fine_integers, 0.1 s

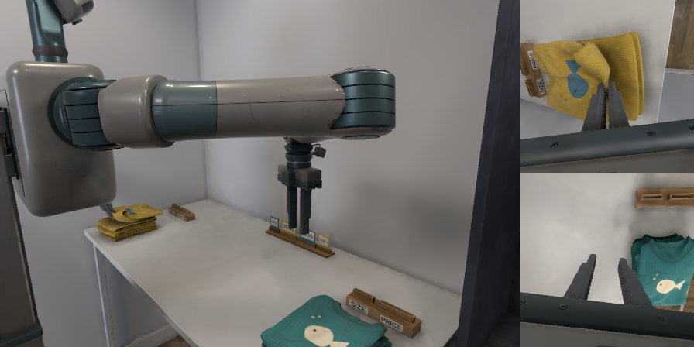R 522 -289 239, 0 0 -100, -17 -99 0, 40. L 312 608 101, 44 4 -90, -89 -10 -44, 6. Base. Camera -114 -859 582, 64 73 -22, 75 -66 -2
52157,-28879,23895,31267,-2712,-51,3984,31206,60822,10087,-20640,18526,-4311,569,0,0,0

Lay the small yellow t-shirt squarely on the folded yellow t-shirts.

52156,-28884,23897,31264,-2713,-49,3984,29965,60549,9067,-20571,18461,-4414,443,-2,14,-1
